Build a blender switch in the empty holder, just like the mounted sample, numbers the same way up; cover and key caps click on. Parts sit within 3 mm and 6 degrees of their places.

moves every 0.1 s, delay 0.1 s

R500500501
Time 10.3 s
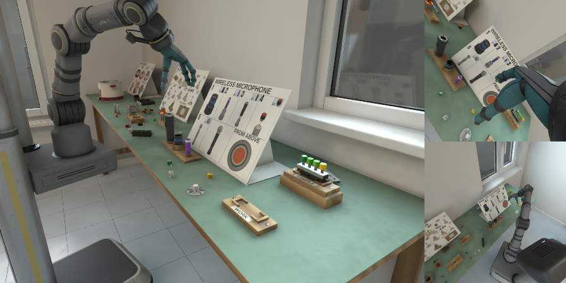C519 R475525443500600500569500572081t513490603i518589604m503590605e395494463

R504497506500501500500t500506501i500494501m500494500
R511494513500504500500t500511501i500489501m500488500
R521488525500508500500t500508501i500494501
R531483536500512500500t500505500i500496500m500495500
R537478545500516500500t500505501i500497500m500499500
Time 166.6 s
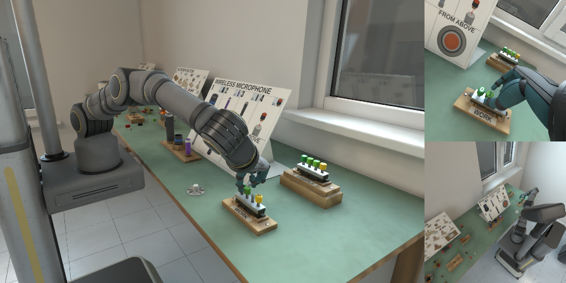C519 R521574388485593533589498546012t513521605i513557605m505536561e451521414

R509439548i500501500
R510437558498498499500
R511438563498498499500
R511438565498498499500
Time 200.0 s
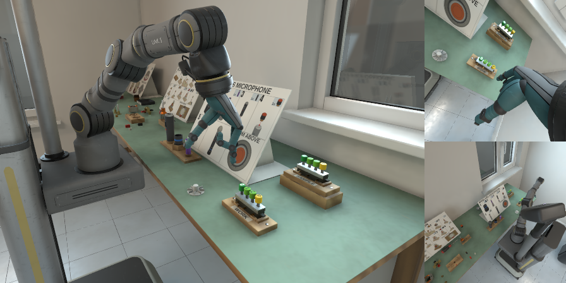C519 R500548368460591488587542525061t512489603i513589604m505537563e448508423

done
